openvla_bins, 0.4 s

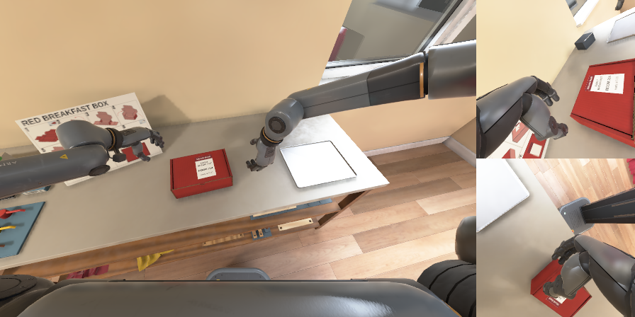R 61 -24 608, -42 -12 90, 16 97 20, 50, tips 17 13 123, 27 80 124, 6 80 124, -16 80 121. L -313 -28 614, 5 51 86, -42 79 -44, 50, tips 17 -14 123, 27 -80 124, 6 -80 124, -16 -80 121. Base. Head 0 52. Camera 670, 0 -62 -79

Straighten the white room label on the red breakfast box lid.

done
